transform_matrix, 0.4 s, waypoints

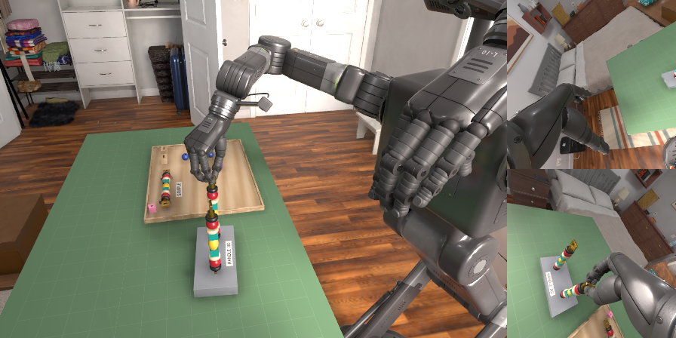R 455 -239 211, 0 0 -100, 92 40 0, 0, tips 15 37 124, 23 51 125, 7 54 125, -9 40 58, -21 40 53. L 363 218 439, 0 0 -100, -100 0 0, 96, tips 15 12 123, 21 -106 124, 4 -106 125, -13 -107 122, -28 -104 102. Base. Camera 665 437 643, -37 -78 -51, -91 43 0
right matrix: -0.396 0.918 -0.003 0.455 0.918 0.396 0.001 -0.239 0.002 -0.002 -1.000 0.211; gripper: 0.000; thumb: 0.015 0.037 0.124; index: 0.023 0.051 0.125; middle: 0.007 0.054 0.125; ring: -0.009 0.040 0.058; little: -0.021 0.040 0.053
left matrix: 0.001 -1.000 -0.004 0.363 -1.000 -0.001 0.002 0.218 -0.002 0.004 -1.000 0.439; gripper: 0.096; thumb: 0.015 0.012 0.123; index: 0.021 -0.106 0.124; middle: 0.004 -0.106 0.125; ring: -0.013 -0.107 0.122; little: -0.028 -0.104 0.102
base: 0.000 0.000 0.000

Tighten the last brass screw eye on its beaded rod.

right matrix: 0.459 0.889 -0.002 0.456 0.889 -0.459 0.004 -0.238 0.003 -0.004 -1.000 0.211; thumb: 0.018 0.058 0.116; index: 0.020 0.040 0.120; middle: 0.005 0.044 0.120; ring: -0.010 0.042 0.056; little: -0.021 0.041 0.051
left matrix: 0.001 -1.000 -0.003 0.363 -1.000 -0.001 0.002 0.218 -0.002 0.003 -1.000 0.439
